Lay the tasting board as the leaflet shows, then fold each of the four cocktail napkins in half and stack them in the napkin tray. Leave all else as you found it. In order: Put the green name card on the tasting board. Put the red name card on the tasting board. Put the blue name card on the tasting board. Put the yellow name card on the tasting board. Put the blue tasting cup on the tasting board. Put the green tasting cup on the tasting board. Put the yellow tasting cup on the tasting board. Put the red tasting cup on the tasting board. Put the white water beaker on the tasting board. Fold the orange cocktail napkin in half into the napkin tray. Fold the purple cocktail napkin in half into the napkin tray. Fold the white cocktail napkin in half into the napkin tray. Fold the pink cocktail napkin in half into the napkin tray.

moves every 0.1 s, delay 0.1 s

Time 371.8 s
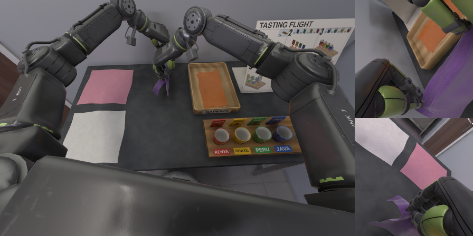C560 R488598352500600505400500499000t514555618i521558626m503557625r487553622l472554609e570555304 L481597396498594535400500495000t514456625i524451625m504450627r487453621l472451609e416559319 E510560

R514499493499499500500 L517499492503500500500
R515499494498499500500e511498497 L516499492503500500500
R515499494 L517499492503500501500
R515499493499499500500 L517499492503500501500
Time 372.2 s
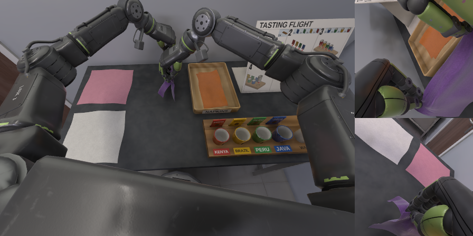C560 R494598349500600503400500498000t514555618i521558626m503557625r487553622l472554609e576555303 L488597393498592539400500495000t514456625i524450625m504450627r487453621l472451609e417560319 E510560

R514499493499498500500 L517499491503500500500
R514499493499498500500 L517499491503500500500
R513499494 L515499493503501500500
R511499495499500500500 L512499494
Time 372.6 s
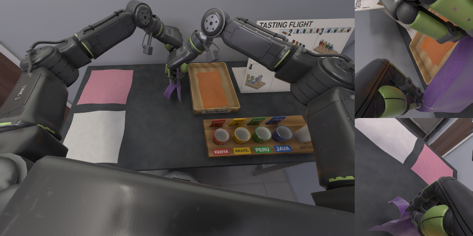C560 R500598347500600502400500496000t514555618i521558626m503557625r487553622l472554609e581556301 L495598390497590543400500495000t514456625i524450625m504450627r487453621l472451609e418560320 E510560

R508498496 L509499495501500500500
R505499497499499500500 L507499496
R503499498 L503499497501500500500
L501499498
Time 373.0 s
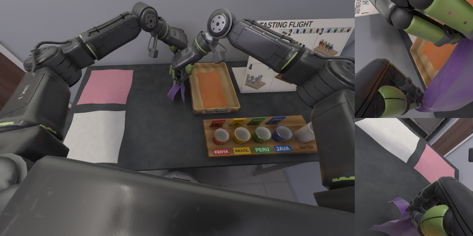C560 R502598346500600500400500495000t514555618i521558626m503557625r487553622l472554609e583556300 L499598389498589545400500495000t514456625i524450625m504450627r487453621l472451609e419560320 E510560

hold
hold
hold
hold
